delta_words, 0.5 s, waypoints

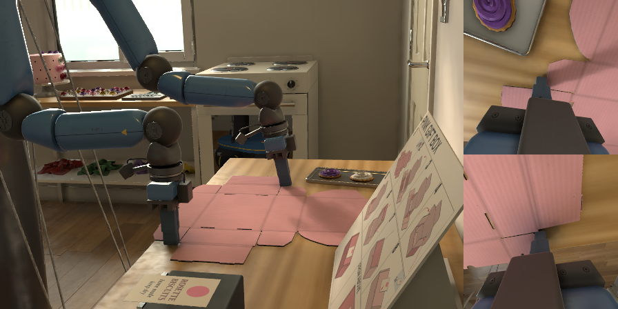R -137 423 1015, 0 100 0, -22 0 -98, 0. L 118 421 1351, 17 98 -4, -22 0 -98, 0. Base. Camera 435, -1 25 97, 100 4 0

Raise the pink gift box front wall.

R left 25 up 11 away 3 cw 1 open 1 L left 14 up 20 away 2 tipaway 0 open 11 B500500500
